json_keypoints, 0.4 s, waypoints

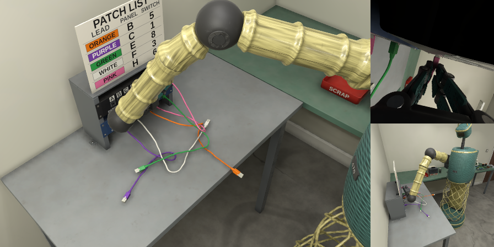R 769 -379 191, -41 -91 0, 1 -1 100, 11. Base. Camera 496 615 1029, 14 -68 -72, -98 -18 -2
{"arm": {"points": [818.8, -269.3, 191.2, 768.9, -378.4, 175.3, 769.2, -378.6, 206.2]}, "base": [0.0, 0.0, 0.000]}

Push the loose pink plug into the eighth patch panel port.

{"arm": {"points": [825.8, -274.8, 192.6, 777.2, -384.4, 181.3, 777.3, -384.6, 201.5]}, "base": [0.6, 0.0, 0.000]}
